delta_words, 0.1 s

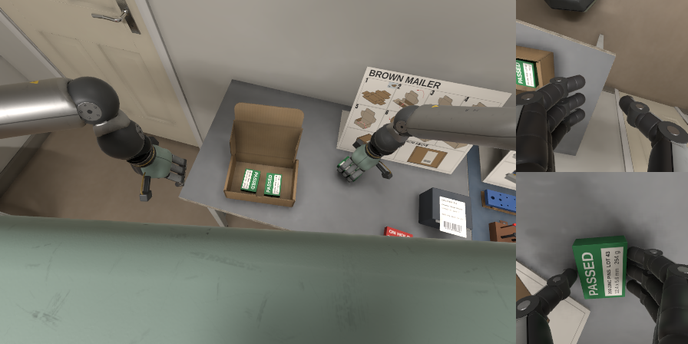R 344 796 378, -7 99 8, -76 0 -65, 59, tips 0 -39 145, 23 37 147, 0 37 147, -23 37 147. L -249 615 269, 2 99 12, -100 1 5, 40, tips 0 30 145, 23 -28 146, 0 -28 147, -23 -28 146. Base. Head 3 66. Camera 821, 0 91 41, 100 0 0

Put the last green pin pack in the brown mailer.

R right 0 close 9t500505500i500495500m500495500r500495500 L right 0 close 1t500500500i500500500m500500500r500500500 B500500500 E499499
